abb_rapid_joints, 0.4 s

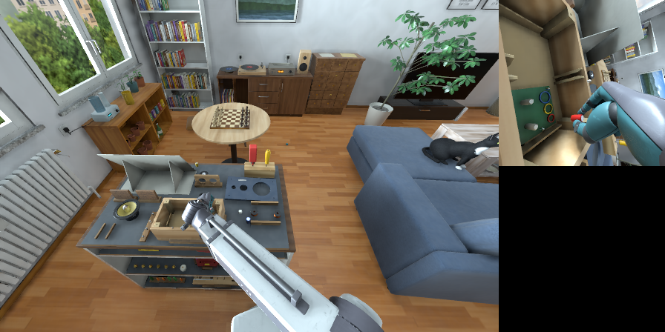R joints -48 80 43 -41 -55 25, 532 369 119, 23 -40 -89, 86 50 0, 0, tips 15 38 121, 16 62 122, 7 32 73, -8 28 67, -17 31 59. Torso joints 694. Base. Camera 36 175 879, 73 2 -69, 2 -100 0
MoveAbsJ [-47.6,80.1,42.6,-40.8,-54.5,24.8], vmax, fine, tool0;
g_MoveTo 0.0;
Set_thumb [15.1,37.6,121.5];
Set_index [15.9,62.0,122.2];
Set_middle [6.7,32.3,73.2];
Set_ring [-8.0,28.5,67.0];
Set_little [-17.1,30.5,58.8];
Set_torso [694.0];
Set_base [0.0,0.0,0.0];

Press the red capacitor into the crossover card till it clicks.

MoveAbsJ [-47.6,75.2,51.8,-43.0,-50.9,28.8], vmax, fine, tool0;
Set_thumb [15.9,44.8,118.9];
Set_index [16.6,55.9,121.3];
Set_middle [6.7,32.1,73.6];
Set_ring [-8.2,28.5,66.0];
Set_little [-16.6,30.6,59.2];
Set_base [0.0,-0.1,0.0];
